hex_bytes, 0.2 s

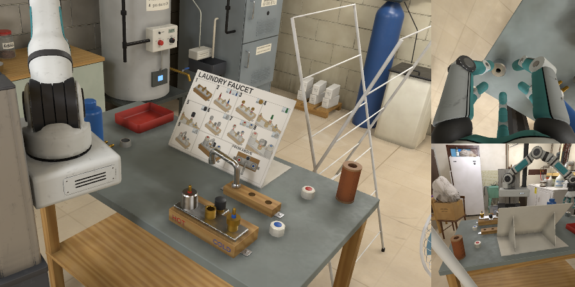R -541 645 1505, -4 99 11, 54 11 -83, 63, tips 0 -40 146, 38 -12 146, 23 32 146, -24 32 146, -38 -12 146. Base. Camera 1609, 3 45 89, 100 -6 0

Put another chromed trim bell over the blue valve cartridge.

7647F48AB6DF7B282A98B800800800800800800800800800800800800800800800800800800
